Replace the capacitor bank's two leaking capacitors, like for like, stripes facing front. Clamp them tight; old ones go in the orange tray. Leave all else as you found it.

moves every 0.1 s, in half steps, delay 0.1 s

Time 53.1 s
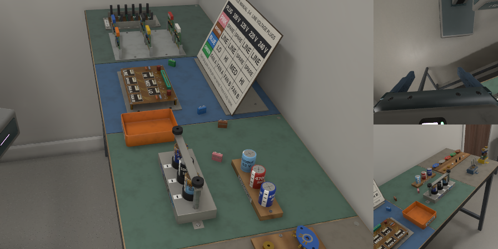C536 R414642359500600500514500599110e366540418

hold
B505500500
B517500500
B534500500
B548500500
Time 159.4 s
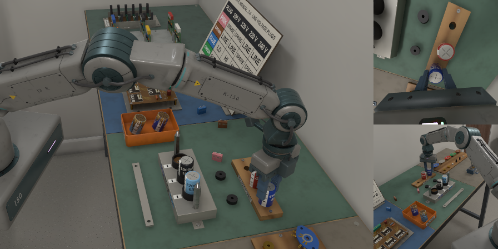C536 R554673423500600500577500563034e469591424

R500494500
R500482500
R500464500
R500444500
R492430507500506500500
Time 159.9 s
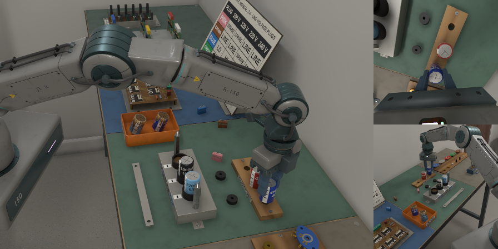C536 R554668423500600500577500563034e469589425

R478424517500516500500
R456438536500530500500
R434466554500544500500
R419494564501554502500
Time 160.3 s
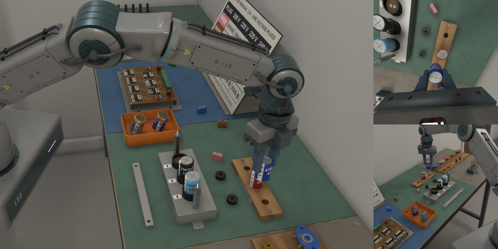C536 R548655428500600500586500551034e464579427

R414502567501556502500
R414502567500558500500e444434534
R415502569498558501500e445440536
R412504564498556501500
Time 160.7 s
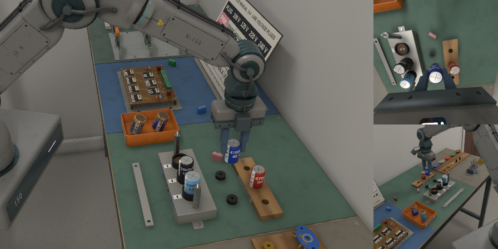C536 R533655440500600500598500519034e452564434

R408508553501552502500
R406514533500540500500
R413518508500520500500
R430518494
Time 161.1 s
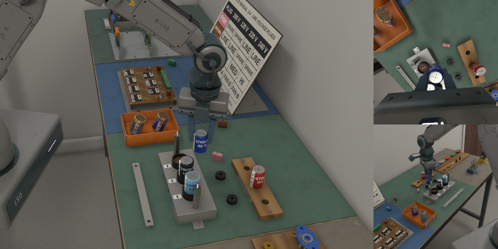C536 R513658452500600500598500482034e441553440

R448514490501500502500
R470508492
R486504496
hold
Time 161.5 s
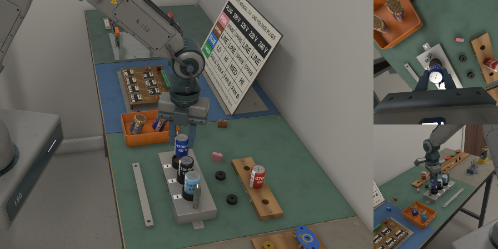C536 R503660450500600500598500481034e434549440

hold
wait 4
R500504500
R501510502
R501516502
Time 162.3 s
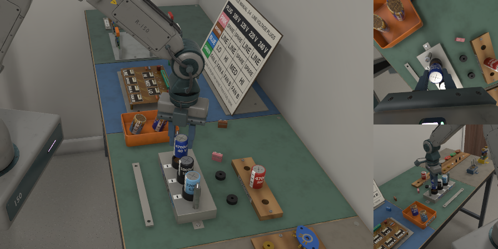C536 R503661450500600500598500482034e434549440

R500518500
R499518498
R500516500
R500514500
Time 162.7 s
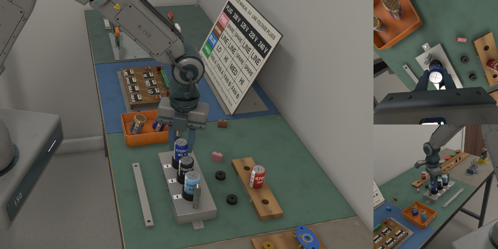C536 R503664450500600500598500481034e436550440

R500514500
R500518500
R500522500
R500526500
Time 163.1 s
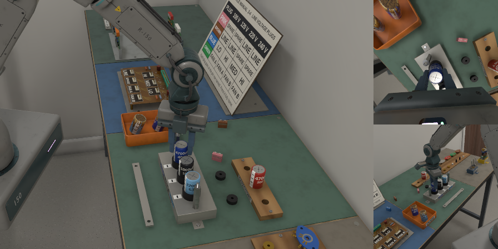C536 R503666450500600500598500482034e437551440

R500532500
R500536500
R500532500
R500530500
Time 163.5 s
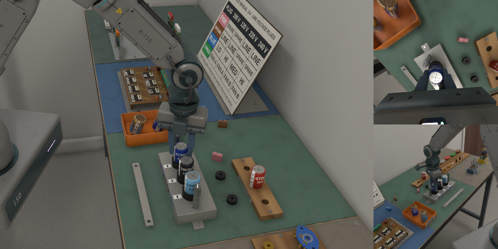C536 R503667450500600500598500482034e438551441

hold
R500522500
R500514500
R500506500
R500498500
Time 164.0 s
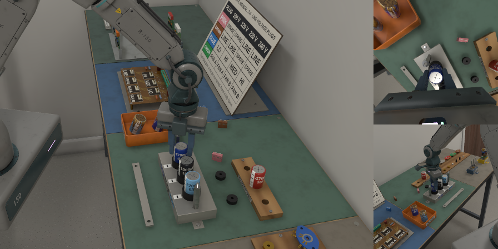C536 R503667450501600500598500482034e438551441

hold
hold
R500498500501500502512
hold
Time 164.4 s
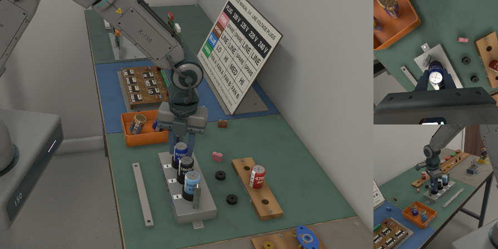C536 R503667450500600500598500482034e437551441

hold
hold
R500496500
R500476500
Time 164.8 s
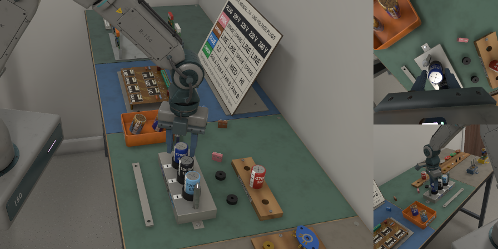C536 R503667450500600500598501482046e438551441

R496450498499498498500
R478434485499492498500
R456432467500482500500
R429456448501470502500
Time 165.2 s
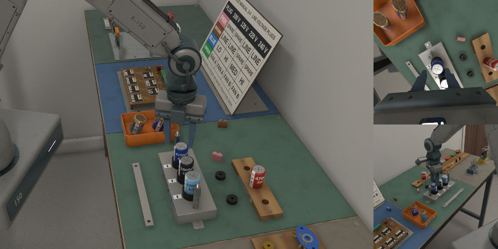C536 R501657448500600500599500485046e432547440

R414486438500462500500
R411526438500460500500
R424552447500462500500
R452578465501470502500
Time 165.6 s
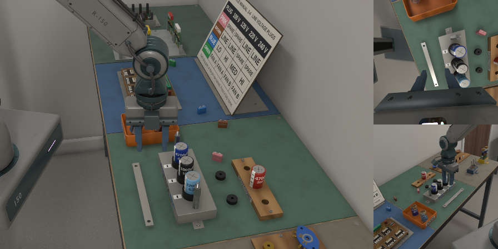C536 R484656437501600500599499511046e418541437

R479588484498480501500e547522478
R495576496498490501500
R498552501500494500500
R498526501
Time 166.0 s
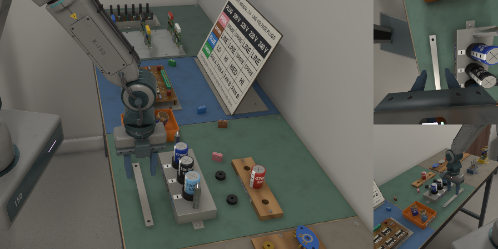C536 R480672433500600500597500523046e424544433

hold
hold
hold
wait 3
R501520502
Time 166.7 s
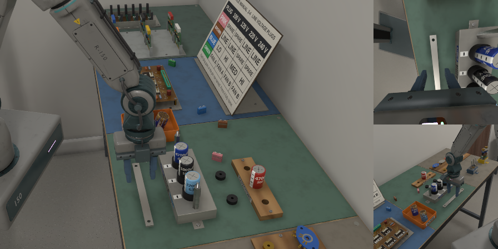C536 R480674434500600500597500524046e426545432

R503538501
R501546502
R500538500
R497522499
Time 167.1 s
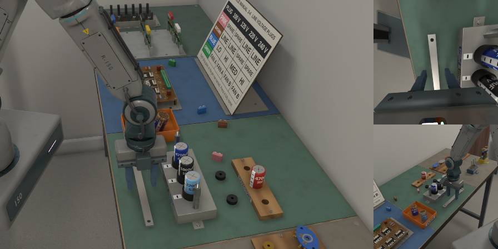C536 R480681434500600500597500524046e431548432

R500508500
hold
hold
hold
R500500500500500500464
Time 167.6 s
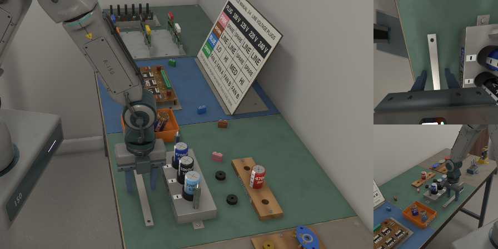C536 R480683434500600500597500524046e434549432

hold
hold
hold
R499488498
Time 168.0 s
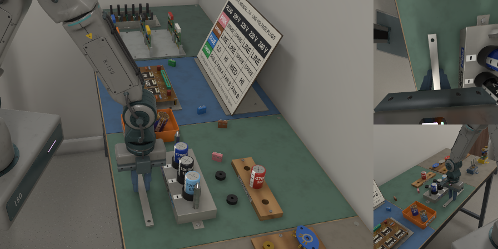C536 R480683434500600500597500524017e434549432

R499466498
R500436500
R502408499
R508392502
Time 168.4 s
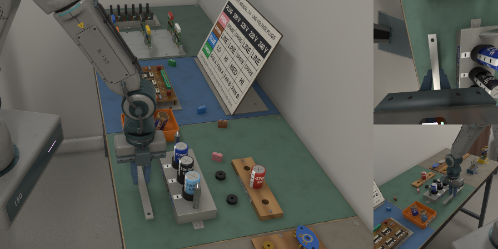C536 R480674434500600500597500524017e428546432

R522392506
R549414513
R581448521
R596478523
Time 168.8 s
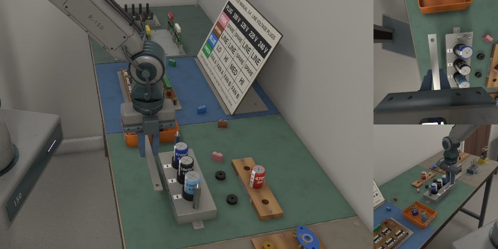C536 R486654436500600500597500524017e417541435

R597494525
R576504521
R549514513
R524516505
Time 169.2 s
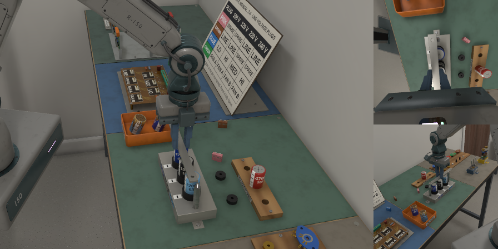C536 R504654440500600500597500524017e429546435

R510510501
hold
R500500500
hold
hold
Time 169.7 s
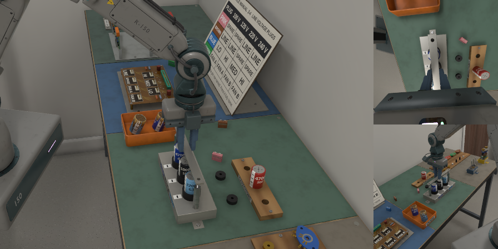C536 R506655440500600500597500524017e433548435

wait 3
R497502499
R497504499
R498506501
R500508500
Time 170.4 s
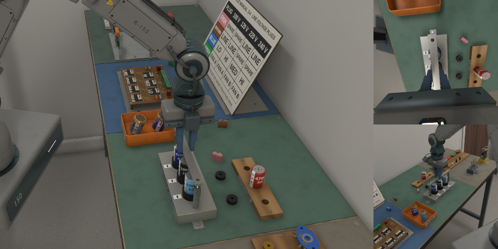C536 R506656440500600500597500524017e433548435

R500510500
R500510500
R500510500e507504492
R500510500
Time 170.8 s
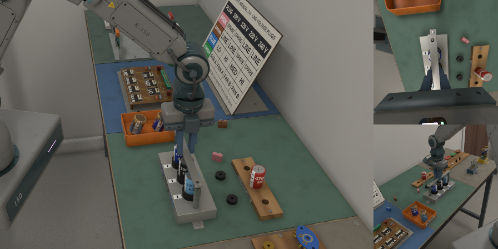C536 R506658440500600500597500524017e434549435

R499510498
R498508501500498500500
R500506500
hold
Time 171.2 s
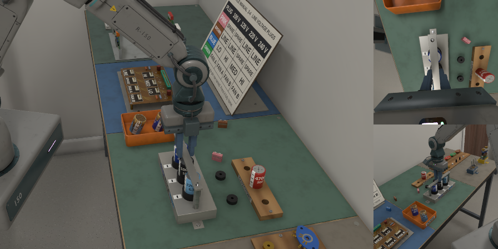C536 R506660440500600500597500525017e435550434

hold
hold
R500502500500500500527
hold
hold
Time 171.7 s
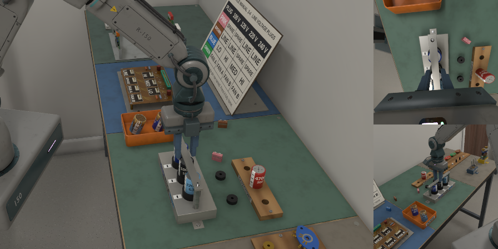C536 R506660440500600500597500525041e435550434

hold
R498488501
R500468500
R510454501500486500500
R527454507500462500500
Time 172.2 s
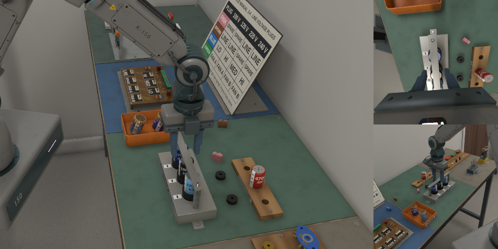C536 R505658440500600500597500525044e434549434

R546468513500436500500
R559486515500416500500
R564500516500406500500
R563508517501404502500
